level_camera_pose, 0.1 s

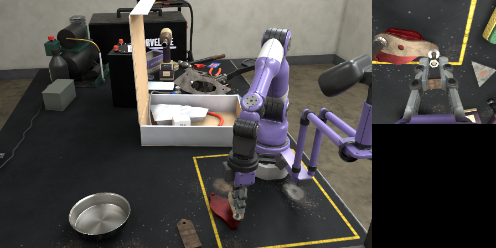R 125 574 653, 0 100 0, 21 0 -98, 15. Camera 658, 0 48 88, 100 0 0
R531644413500600500521500402015

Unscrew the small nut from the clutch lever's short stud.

R531644413500600500480500402030
